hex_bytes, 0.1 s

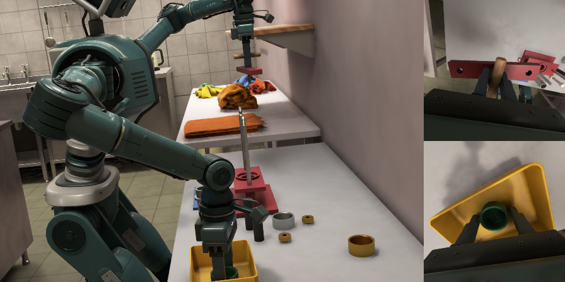R -27 470 883, -1 100 0, -20 -1 -98, 64. L 103 127 1630, -1 100 0, 0 0 -100, 22. Base. Camera 496, -2 22 97, 99 11 0

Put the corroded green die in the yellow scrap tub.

8017FF79B8008008006B0800800800800800800FFF800800800
